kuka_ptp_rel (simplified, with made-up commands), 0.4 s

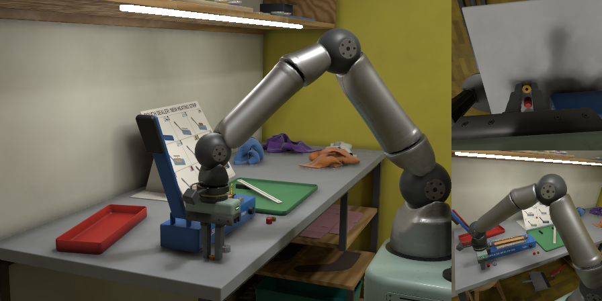R joints -30 30 13 102 -9 49 -42, 432 337 15, 0 0 -100, 100 0 0, 17. Torso joints 387. Camera -116 1472 452, 41 -90 -17, -91 -42 1

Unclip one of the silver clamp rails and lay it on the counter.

PTP_REL {A1 -0.04, A2 0.21, A3 -0.03, A4 0.02, A5 -0.07, A6 -0.20, A7 0.02}
GRIP(32.8)
